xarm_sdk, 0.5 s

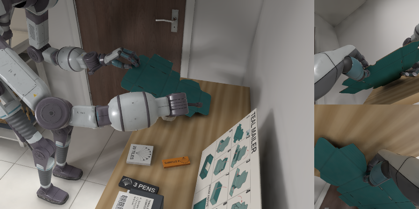R 753 52 867, -28 96 -8, -22 -15 -96, 0, tips 22 48 153, 32 65 155, 6 66 153. L 538 190 950, 92 0 -39, -39 0 -92, 0, tips 22 -53 152, 30 -70 154, 5 -70 154. Base. Camera 938 -922 1593, -19 77 -60, 97 25 2
right.set_servo_cartesian([753.3, 52.2, 867.2, -95.0, 14.6, 15.3])
right.set_gripper_position(0)
right.move_thumb(22.2, 48.1, 152.9)
right.move_index(31.7, 65.5, 154.9)
right.move_middle(6.0, 65.8, 153.2)
left.set_servo_cartesian([538.4, 190.4, 950.2, -112.7, 0.0, -90.0])
left.set_gripper_position(0)
left.move_thumb(21.7, -52.6, 151.9)
left.move_index(29.8, -69.9, 153.8)
left.move_middle(5.3, -70.4, 154.1)
base.move(0.0, 0.0, 0.0)

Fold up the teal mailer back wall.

right.set_servo_cartesian([755.2, 51.4, 865.5, -97.8, -5.3, 14.5])
right.move_thumb(24.4, 74.0, 142.2)
right.move_index(28.8, 45.9, 146.2)
right.move_middle(6.0, 61.6, 151.2)
left.set_servo_cartesian([536.3, 190.5, 929.6, -114.1, 0.0, -90.1])
left.move_thumb(24.6, -71.0, 144.7)
left.move_index(29.0, -54.5, 147.7)
left.move_middle(6.1, -59.8, 148.4)
base.move(-0.1, 0.0, 0.0)
